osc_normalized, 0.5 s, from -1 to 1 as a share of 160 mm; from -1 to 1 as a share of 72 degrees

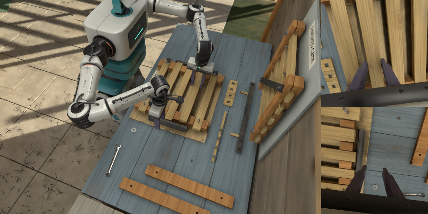R 389 -330 129, 0 0 -100, 0 -100 0, 48. L 481 4 80, 0 0 -100, -100 0 0, 39. Base. Camera 594 -849 1023, -21 55 -81, 93 36 0

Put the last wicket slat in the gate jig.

[0.000, 0.000, 0.000, 0.000, 0.000, 0.000, 0.25, 0.000, -0.011, -0.063, -0.001, -0.001, 0.000, 0.56, 0.000, 0.000, 0.000]
